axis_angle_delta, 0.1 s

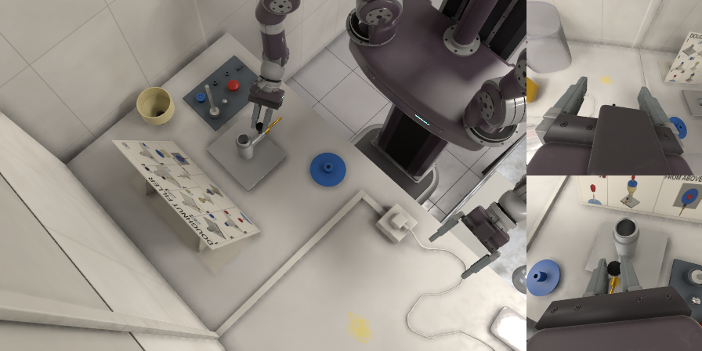R 371 -297 113, 63 32 -71, 44 -90 -1, 24. L 348 334 351, 84 -10 -53, -12 -99 0, 94. Base. Camera 758 218 1506, -19 -26 -95, -73 69 -4

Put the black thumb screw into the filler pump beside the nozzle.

right position: 0.4 0.1 -0.7; rotation: -0.77 0.12 -0.62 0.1; gripper: 0.0
left position: 0.0 0.0 0.0; rotation: 0.68 0.73 -0.04 0.1
base: 0.0 0.0 0.0
